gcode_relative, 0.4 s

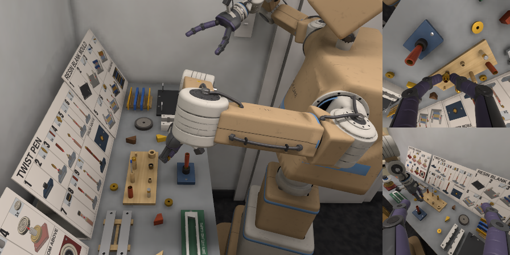R 400 -139 382, 55 70 -45, 80 -60 4, 126, tips 0 -74 146, 0 74 147. L 425 141 108, 29 -11 -95, 35 94 0, 11, tips 0 14 146, 0 -14 146. Base. Camera 231 809 784, 15 -77 -62, -97 -25 7

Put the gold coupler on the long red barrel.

T1 G91 G1 X-0.2 Y-0.3 Z0.0
T2 G91 G1 X-39.4 Y-29.5 Z25.8 A0.2 B0.0 C-5.3 S0.0
